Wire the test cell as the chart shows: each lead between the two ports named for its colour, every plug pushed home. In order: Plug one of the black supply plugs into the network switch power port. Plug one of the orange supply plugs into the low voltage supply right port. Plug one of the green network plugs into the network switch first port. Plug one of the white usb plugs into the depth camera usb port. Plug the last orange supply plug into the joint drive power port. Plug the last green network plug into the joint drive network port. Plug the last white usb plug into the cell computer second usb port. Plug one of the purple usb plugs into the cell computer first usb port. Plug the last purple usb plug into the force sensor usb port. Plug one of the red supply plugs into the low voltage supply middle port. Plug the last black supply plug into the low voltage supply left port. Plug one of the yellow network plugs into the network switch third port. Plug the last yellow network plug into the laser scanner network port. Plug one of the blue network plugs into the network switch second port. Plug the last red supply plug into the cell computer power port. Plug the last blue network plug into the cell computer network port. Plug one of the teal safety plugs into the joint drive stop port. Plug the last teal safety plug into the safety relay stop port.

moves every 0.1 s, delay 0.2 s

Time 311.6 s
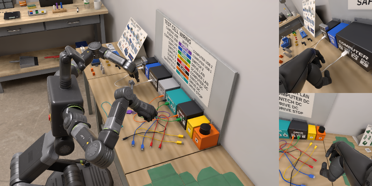C536 R512730519505597526599500483008t518530607i518564608m507543574r490541566l478539560e460713441 L500769666528596501502500400014t517473607i517433608m506457574r490460566l478461560e421717684

L498500486500520501500
L498500486500521501500
L498500486500521501500
L498501487500521501500
L498501487500521501500
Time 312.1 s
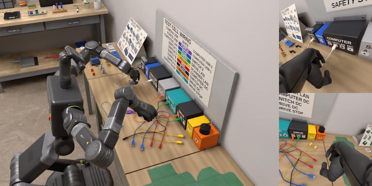C536 R512730519505597526599500483008t518530607i518564608m507543574r490541566l478539560e460712441 L499770658525596491468500405014t517473607i517433608m506457574r490460566l478461560e416717687

L498501486500521501500
L498500486501520500500e491500504
L498500486501520500500e491499504
L498500486500521500500e492500503
L498501487500521501500
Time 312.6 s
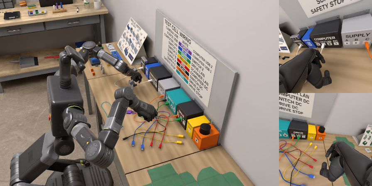C536 R512730519505597526599500483008t518530607i518564608m507543574r490541566l478539560e460712441 L498771651519597485437500422014t517473607i517433608m506457574r490460566l478461560e411717689

L499500486500521501500
L499500486501520500500
L498501486501520500500
L498501486501520500500
L498501486500521500500
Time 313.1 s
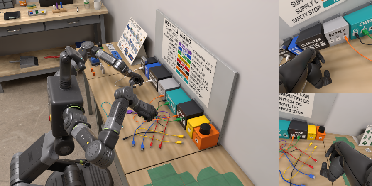C536 R512730519505597526599500483008t518530607i518564608m507543574r490541566l478539560e460713441 L498772643510597480412500452014t517473607i517433608m506457574r490460566l478461560e409719691

L499500486500521500500e499499500
L499500486501520500500
L499500486501520500500
L498501485501521500500
L498501485501521500500
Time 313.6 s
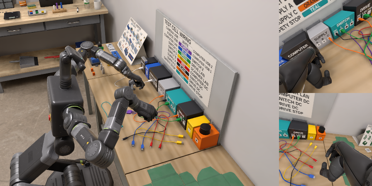C536 R512730519505597526599500483008t518530607i518564608m507543574r490541566l478539560e460713441 L498772637504598479402500482014t517473607i517433608m506457574r490460566l478461560e408719691

L498501485501521500500
L498500486501521500500
L499500486501520499500
L499500486501520499500
L498501485500521499500e511502495
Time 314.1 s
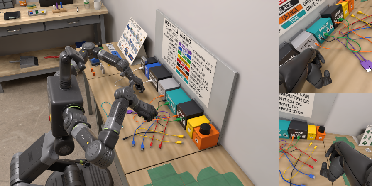C536 R512730519505597526599500483008t518530607i518564608m507543574r490541566l478539560e460713441 L497773629496598482402500521014t517473607i517433608m506457574r490460566l478461560e411721690

L498500485500521500500
L498501486501520500500
L498501485501520499500
L498501485501521499500
L498500485501521499500
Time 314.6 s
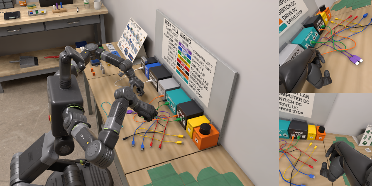C536 R512730519505597526599500483008t518530607i518564608m507543574r490541566l478539560e460713441 L496774623491598485414499550014t517473607i517433608m506457574r490460566l478461560e417723687

L498500485501521499500
L498501486500521499500
L498501486500521499500
L498501486500520499500
L498500485501520499500e517503488
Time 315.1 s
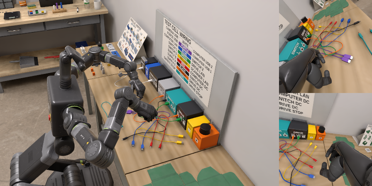C536 R512730518505597526599500483008t518530607i518564608m507543574r490541566l478539560e460713441 L496775615488599490437500578014t517473607i517433608m506457574r490460566l478461560e425727683

L497501485501521499500e518502487
L497501485501521499500
L498501485500521499500
L498500485500520499500
L497500486500520499500
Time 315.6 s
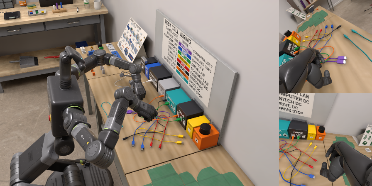C536 R512730518505597526598500483008t518530607i518564608m507543574r490541566l478539560e460713441 L495776608487599496468500595014t517473607i517433608m506457574r490460566l478461560e434730677

L497501486500520499500
L498501486500521498500
L498500486500520498500e517500481
L498500489500516499500
L498500492500511500500
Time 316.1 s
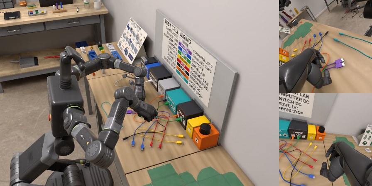C536 R512730518505597526599500483008t518530607i518564608m507543574r490541566l478539560e460713441 L495776601489599500503500600014t517473607i517433608m506457574r490460566l478461560e442732668

L498500496500506500500
hold
hold
L498504503t500503500i500498500
L497510506500501500500t499504500i499496500
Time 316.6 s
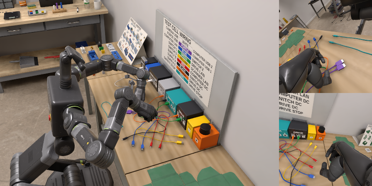C536 R512730518505597526599500483008t518530607i518564608m507543574r490541566l478539560e460713441 L495777598489599501517500599014t517473607i517433608m506457574r490460566l478461560e445732665

L496519510
L495523512500501499500
L495523511
L496518507500501499500e497507503
L498514503
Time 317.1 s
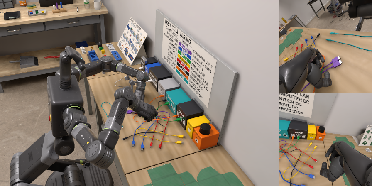C536 R512730518505597526599500483008t518530607i518564608m507543574r490541566l478539560e460713441 L493785602489599502518500598019t516477607i517429608m506457574r490460566l478461560e442737668

L499511500
L498509497
L498505494
L497502490
L496501488
